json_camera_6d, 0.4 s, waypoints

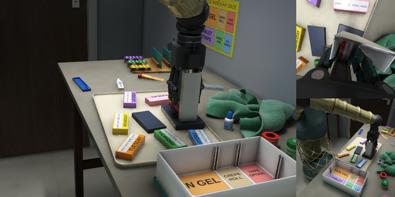R 100 -8 977, -5 93 36, 97 -4 24, 51. Camera 419, 5 -93 -36
{"arm": {"position": [0.100, -0.008, 0.977], "rotation": [-0.244, -0.365, 0.899, 0.969, -0.045, 0.244], "gripper": 0.051}}

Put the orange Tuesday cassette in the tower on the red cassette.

{"arm": {"position": [0.096, -0.119, 0.921], "rotation": [-0.218, -0.367, 0.904, 0.975, -0.036, 0.220], "gripper": 0.051}}
